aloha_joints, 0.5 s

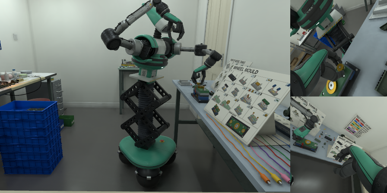R joints 73 105 -16 121 116 -90 15, 334 -344 1203, 1 0 -100, 97 26 1, 24, tips 15 27 125, 23 66 126, 6 67 125, -10 40 66, -21 39 59. L joints 98 11 -94 75 123 -100 -114, 415 -23 904, 2 -1 -100, 100 1 2, 22, tips 16 -27 125, 25 -64 125, 6 -65 125, -10 -43 56, -22 -42 51. Torso joints 220. Base. Camera 744 -1418 1164, -47 84 -26, 87 49 2
[1.705, 0.186, -1.649, 1.303, 2.148, -1.745, -1.989, 0.23, 0.016, -0.027, 0.125, 0.025, -0.064, 0.125, 0.006, -0.065, 0.125, -0.010, -0.043, 0.056, -0.022, -0.042, 0.051, 1.275, 1.825, -0.280, 2.115, 2.017, -1.562, 0.253, 0.25, 0.015, 0.027, 0.125, 0.023, 0.066, 0.126, 0.006, 0.067, 0.125, -0.010, 0.040, 0.066, -0.021, 0.039, 0.059, 0.220, 0.000, 0.000, 0.000]

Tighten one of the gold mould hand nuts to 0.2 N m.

[1.702, 0.441, -1.645, 1.564, 2.174, -1.314, -1.389, 0.32, 0.015, -0.023, 0.124, 0.025, -0.068, 0.125, 0.006, -0.068, 0.125, -0.010, -0.043, 0.056, -0.021, -0.041, 0.051, 1.275, 1.824, -0.278, 2.114, 2.017, -1.564, 0.253, 0.25, 0.015, 0.027, 0.125, 0.023, 0.066, 0.126, 0.006, 0.066, 0.125, -0.010, 0.040, 0.066, -0.021, 0.039, 0.059, 0.220, 0.000, 0.000, 0.001]
